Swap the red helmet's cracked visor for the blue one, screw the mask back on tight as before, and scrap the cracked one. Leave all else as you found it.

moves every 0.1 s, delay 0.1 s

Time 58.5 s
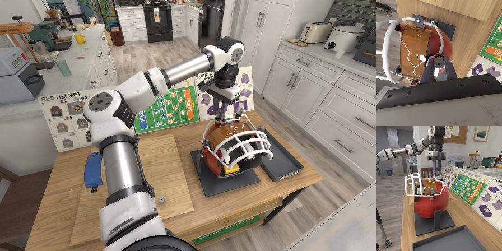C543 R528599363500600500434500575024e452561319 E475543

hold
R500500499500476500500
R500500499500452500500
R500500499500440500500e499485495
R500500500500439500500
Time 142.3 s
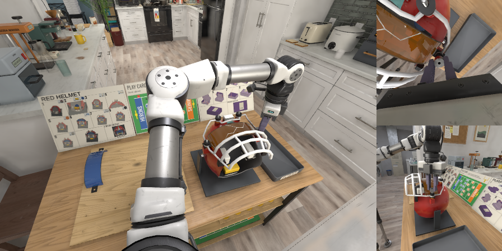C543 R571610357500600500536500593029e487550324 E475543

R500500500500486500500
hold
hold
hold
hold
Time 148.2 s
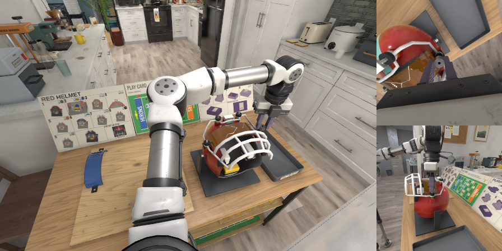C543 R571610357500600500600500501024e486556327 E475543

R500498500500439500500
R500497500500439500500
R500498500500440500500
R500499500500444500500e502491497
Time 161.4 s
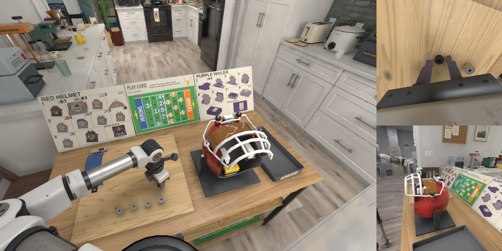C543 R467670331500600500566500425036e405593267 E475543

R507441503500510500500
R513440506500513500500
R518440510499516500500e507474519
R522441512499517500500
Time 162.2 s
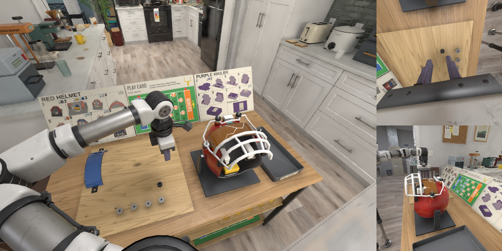C543 R479624337500600500532501405033e410569279 E475543

R536451519499519499500
R541457522500519500500
R547465525500518500500
R551473527500516500500
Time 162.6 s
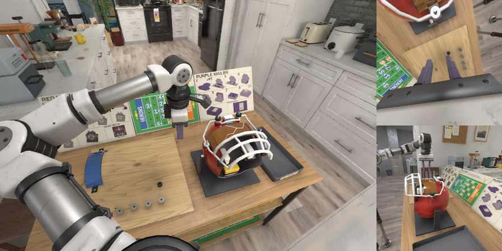C543 R494603344500600500505500400033e421559293 E475543

R553482529500514500500
R554489530500513500500
R552496529501511500500
R546503526501510500500
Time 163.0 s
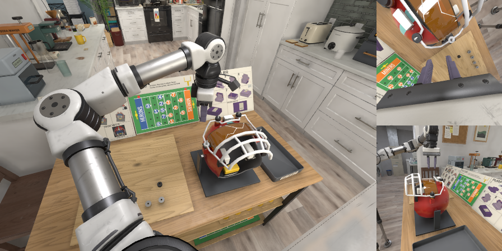C543 R515594356500600499483499401033e441554310 E475543

R529515516
R511524507
R500525502501500499500
R498520501501500499467
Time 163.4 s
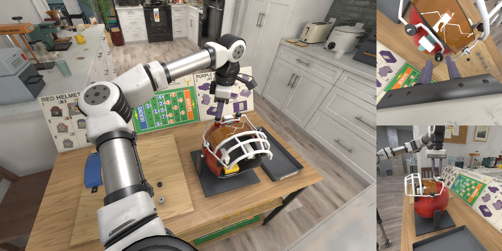C543 R528600363500600500474500403033e452557318 E475543

R499512500500500500500
R500504500
hold
hold
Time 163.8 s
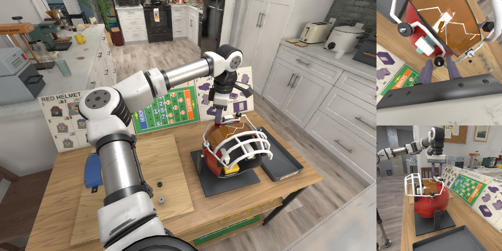C543 R528605363500600500474500403031e451559318 E475543

hold
hold
hold
R500491500
R500480499
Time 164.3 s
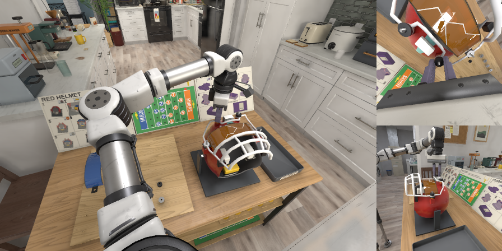C543 R528604363500600500474500403021e451559318 E475543

R497471498
R490470494500498500500
R471482485500493500500
R454498475500489500500e457503474
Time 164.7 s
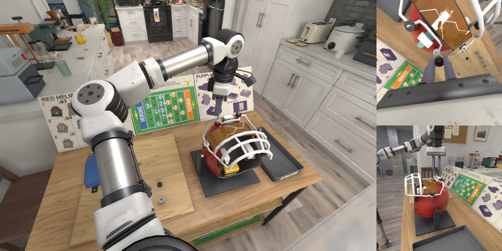C543 R525593362500600500476500403021e451554316 E475543

R444508470500487500500
R443513469499486500500
R445518471499486500500
R447525472499486500500
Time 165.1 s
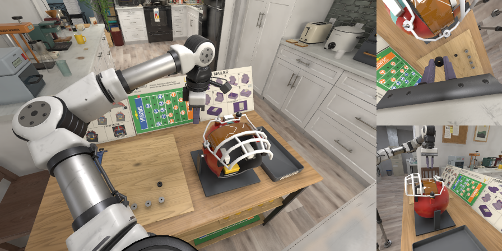C543 R503596350500600501495501400021e431555303 E475543

R449533474499487500500
R452538477499487500500
R456543480500488500500
R459547482500488501500
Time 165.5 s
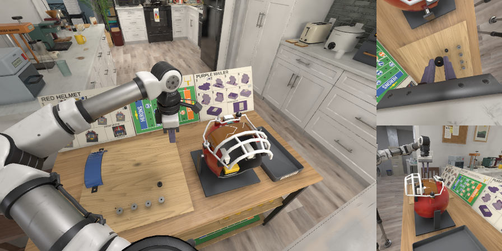C543 R482610339501600500514500401021e415563285 E475543

R460550483500489501500
R461550483500489500500
R463551484500489500500
R465552485500490500500
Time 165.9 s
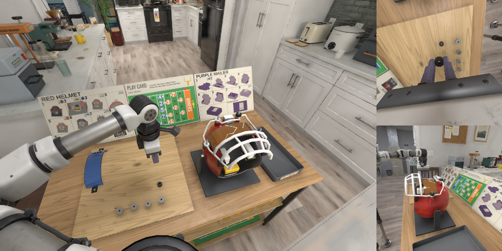C543 R466631332501600500530500405021e405573268 E475543

R469555487500491501500
R475558489500493501500e496530477
R485560493500496500500e500533487
R493558497500498500500e502531495
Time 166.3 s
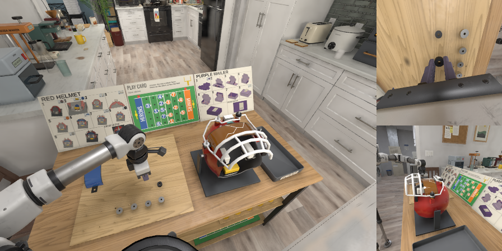C543 R455654327500600500541500409021e402584256 E475543

R498546499
R500533500
R500521500
R500515500
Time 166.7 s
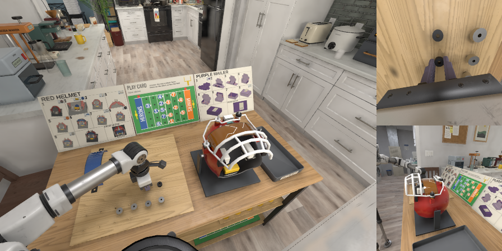C543 R454672327500600500542500409021e403595255 E475543

R500508500
hold
hold
R500500500
hold
hold
hold
R500500500500500500515
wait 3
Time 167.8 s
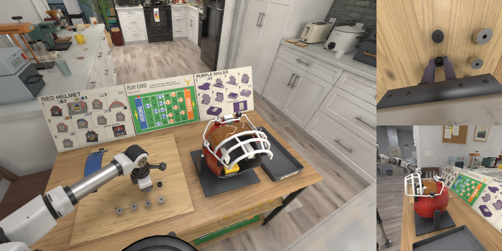C543 R454674327500600500542500409021e403597255 E475543

hold
hold
hold
hold
R500489500
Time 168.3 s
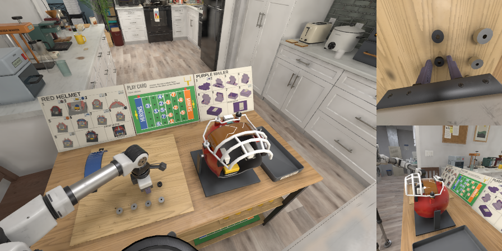C543 R454674327500600500542500409036e403597255 E475543

R501476500500499500500
R501459500500498500500
R504447501500497500497
R511439504500496500500e499472508
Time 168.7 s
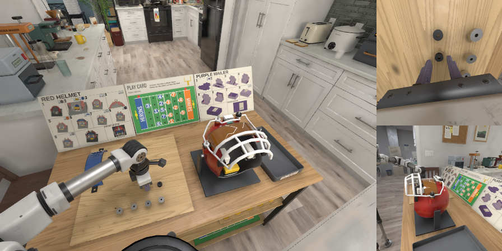C543 R454665327500600500543500410036e402592255 E475543

R520438506500496500500
R529441508500495500500
R535444510500494500500
R539446511499494499500
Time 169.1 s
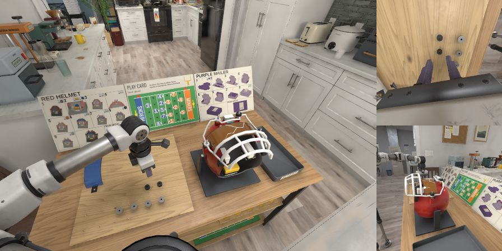C543 R461640329500600501548501412033e403579260 E475543

R540446512499494499500
R540447512500494500500
R541448512500494500500
R543451514500495499500
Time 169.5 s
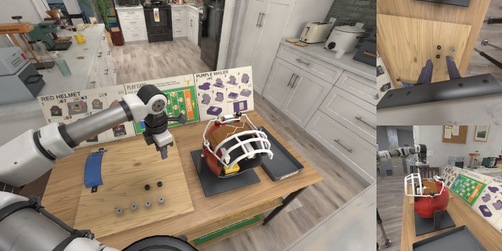C543 R477618334500600500556500417033e409566275 E475543

R546455517500495499500
R550462521500495500500e535475542
R553468524500495500500
R556477527500496500500
